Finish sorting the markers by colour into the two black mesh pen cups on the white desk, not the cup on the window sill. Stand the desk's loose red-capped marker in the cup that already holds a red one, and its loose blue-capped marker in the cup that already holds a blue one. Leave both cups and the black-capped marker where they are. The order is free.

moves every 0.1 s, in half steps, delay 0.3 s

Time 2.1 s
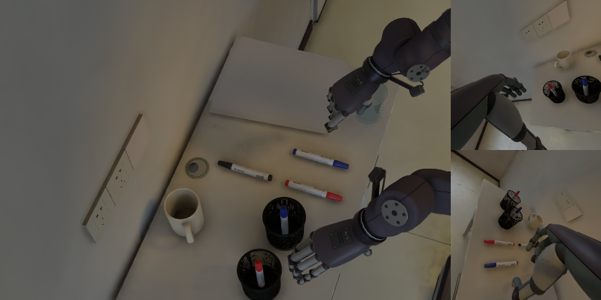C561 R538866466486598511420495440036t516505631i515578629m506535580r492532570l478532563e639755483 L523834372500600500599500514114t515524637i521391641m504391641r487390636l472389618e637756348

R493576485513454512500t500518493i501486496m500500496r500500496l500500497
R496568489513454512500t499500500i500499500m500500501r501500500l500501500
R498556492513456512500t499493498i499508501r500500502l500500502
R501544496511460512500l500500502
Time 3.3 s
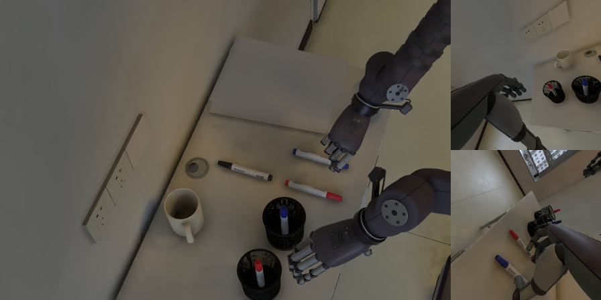C561 R533892462465593513464500407035t515507627i515577628m506535580r491532570l478532563e621775502 L523834372500600500599500514114t515524637i521391641m504391641r487390636l472389618e637756348

R504496499
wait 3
R502500498t500501499i500498498
R502510500t500512495i500488495
R502526500i500488495
R502548502i500490497
R500566502t500501498i501495498
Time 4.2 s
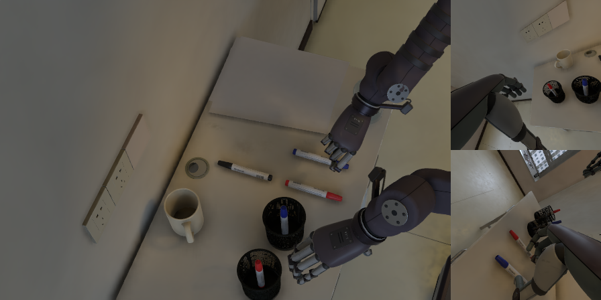C561 R533892462465593513464500407033t515507627i515576627m506535580r491532570l478532563e621774502 L523834372500600500599500514114t515524637i521391641m504391641r487390636l472389618e637756348

R500570502t501505498i502490496m500500497r500500497l500501498
R502562502t500501499i500499500m501500500r501500500l499500500
R502546500i500499500r501500500
R504532499t500499501i499505502m500500502r500500502l500499501
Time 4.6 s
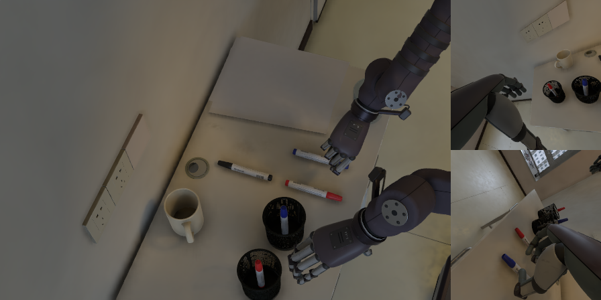C561 R533899462465593513464500407016t515518622i516563622m506535580r491532570l478532562e617778503 L523834372500600500599500514114t515524637i521391641m504391641r487390636l472389618e637756348

R502518500
hold
hold
hold
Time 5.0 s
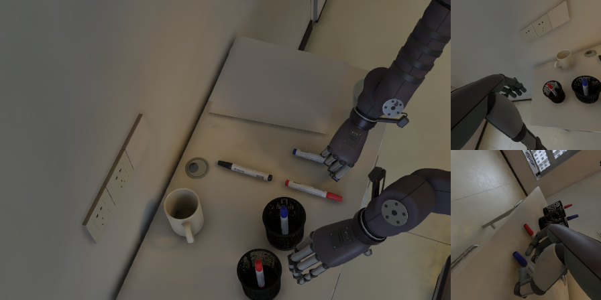C561 R533907462465593513464500407014t515520622i516563622m507535580r492532570l477531562e612783504 L523834372500600500599500514114t515524637i521391641m504391641r487390636l472389618e637756348

Rt501505500i501495500
hold
Ri500495500
Rt500502500i500495500
Ri500495500
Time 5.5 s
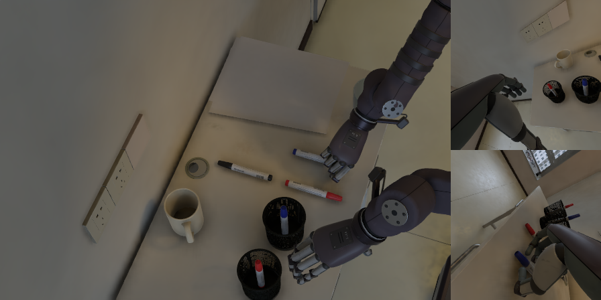C561 R533908462465593513464500407011t516522622i516562623m506535580r491532571l478531562e612784504 L523834372500600500599500514114t515524637i521391641m504391641r487390636l472389618e637756348

Rt500502500i501495500
Rt500503500i501495500
Rt500504500i500495500
Rt500500499i500499500
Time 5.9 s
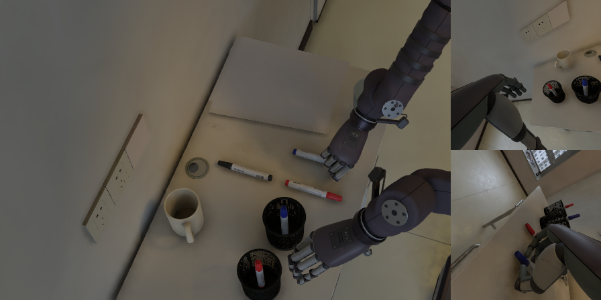C561 R533908462465593513464500407005t516525622i516556623m507535580r491532571l478531562e612784504 L523834372500600500599500514114t515524637i521391641m504391641r487390636l472389618e637756348

Rt500501499i500497498m500500499r500500499
Rt500503498i501495496m500500497r500500496l500501497
Rt500506498i501494496m500500496
R502496500t500505498m500500496r500500496l500500497
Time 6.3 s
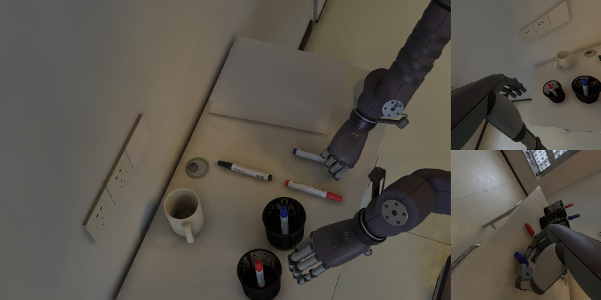C561 R533908462465593513464500407003t516527622i517554624m507535580r491532570l478531562e612784504 L523834372500600500599500514114t515524637i521391641m504391641r487390636l472389618e637756348

R502486498t500506498i501492497m500500496r500501496l500501497
R502470498500502500500m500500496l500501497
R500442498493506495500m500500496r500501497l500501497
R495414497485510489500m500500496r500501497l500501497
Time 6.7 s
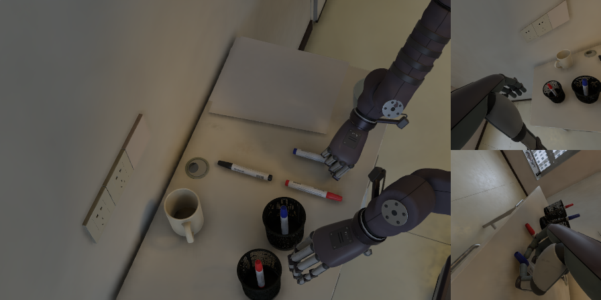C561 R533908462465593513464500407002t516528622i517554623m507535575r491532566l478532559e612784504 L523834372500600500599500514114t515524637i521391641m504391641r487390636l472389618e637756348

R489392496475514481500
R484378491470518476500t501507497i502492495m500501497r500501497l500501497
R479374486466520473500
R475376481463522471500m500501498r500501497l499501498
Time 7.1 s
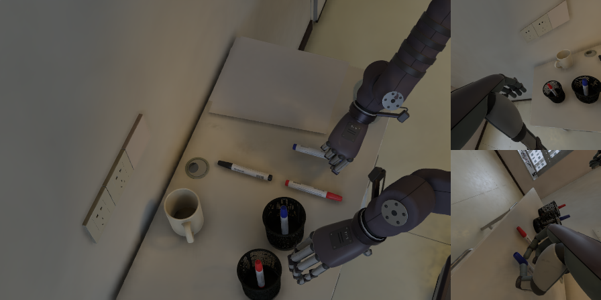C561 R533899462468594510461497408001t516528622i517553624m507535570r491534562l478533555e616781504 L523834372500600500599500514114t515524637i521391641m504391641r487390636l472389618e637756348

R472384475463522471500m500501498r500501498l499501499
R469392472463522469500
R464400467463522471500
R462408463461522471500
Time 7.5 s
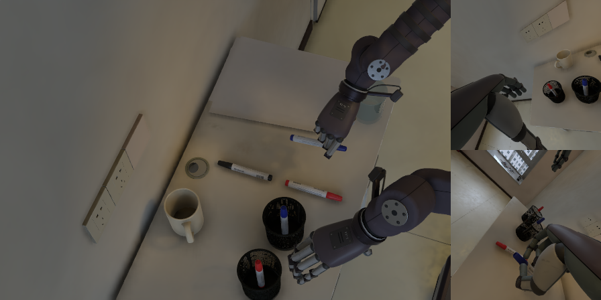C561 R530880459483598495450487414002t516528622i517553624m507536567r491535558l477535552e623778507 L523834372500600500599500514114t515524637i521391641m504391641r487390636l472389618e637756348

R459416462461522471500
R459424460461522471500
R458432458463522471500
R456440456463522471500
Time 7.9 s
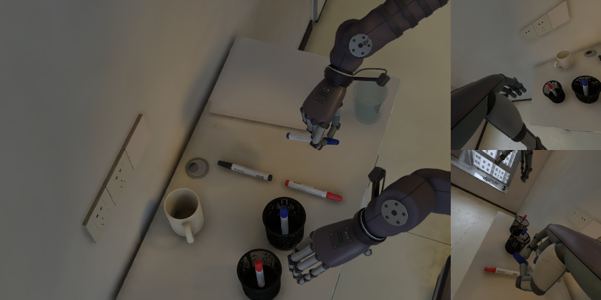C561 R525864453498597476437480425002t516528622i517553624m507537566r491536558l477535552e622778506 L523834372500600500599500514114t515524637i521391641m504391641r487390636l472389618e637756348

R456446456463522471500e459534499
R456452454463522471500
R457460454463522471500
R457464454463522471500
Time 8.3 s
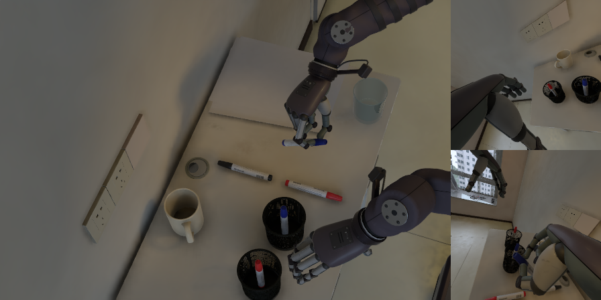C561 R518853445509589456425477438002t516528622i517553624m507537566r491536558l477535552e617781505 L523834372500600500599500514114t515524637i521391641m504391641r487390636l472389618e637756348

R458472456463522471500
R458478456463522471500
R460484457463522471500
R463488459464522473500
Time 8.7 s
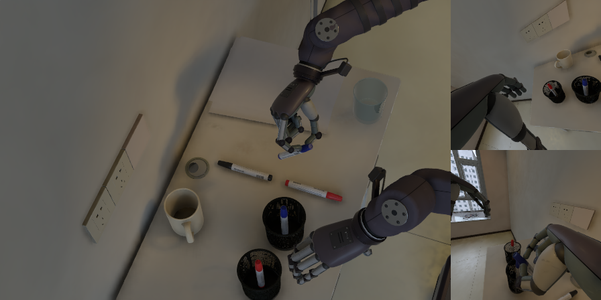C561 R511846437516576437415479452002t516528622i517553624m507537566r491536558l477535552e610786504 L523834372500600500599500514114t515524637i521391641m504391641r487390636l472389618e637756348

R467496462463524471500
R470500465464524473500
R476504472463524471500
R481506477464522473500
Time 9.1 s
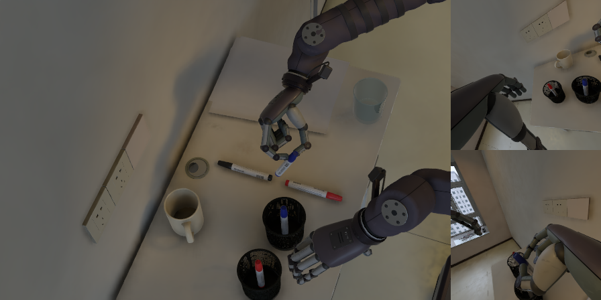C561 R505843430519559421407485467002t516528622i517553624m507537566r491536558l477535552e604791503 L523834372500600500599500514114t515524637i521391641m504391641r487390636l472389618e637756348

R489506486471518478500
R494506489478514484500
R499502494488508490500
hold
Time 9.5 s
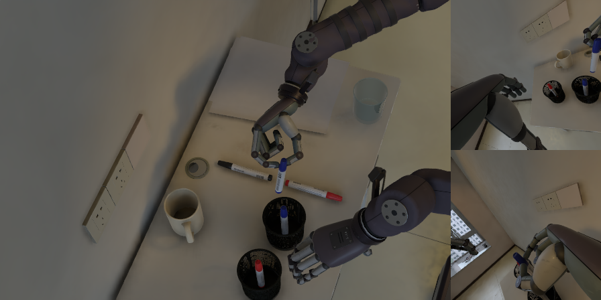C561 R500843425516538409402496481002t516528622i517553624m507537566r491536558l477535552e601797504 L523834372500600500599500514114t515524637i521391641m504391641r487390636l472389618e637756348

R503498497
hold
hold
hold
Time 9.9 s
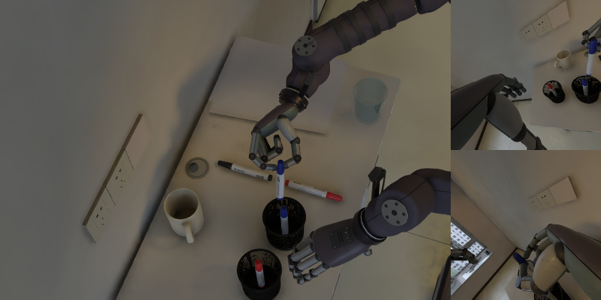C561 R499843424513531406401500486002t516528622i517553624m507537566r491536558l477535552e601799505 L523834372500600500599500514114t515524637i521391641m504391641r487390636l472389618e637756348

R502506500
R502518500498500500500
R500542500496500499500
R500564502495500497500
R500584502
R500596500498500498500
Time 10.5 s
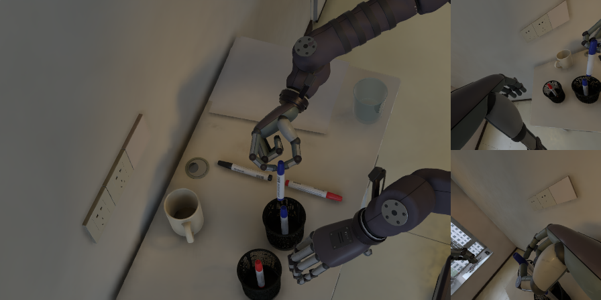C561 R500844424513530406401500486002t516528622i517553624m507537566r491536558l477535552e600800505 L523834372500600500599500514114t515524637i521391641m504391641r487390636l472389618e637756348

R502602500
R502604500
R502596500
R502586500
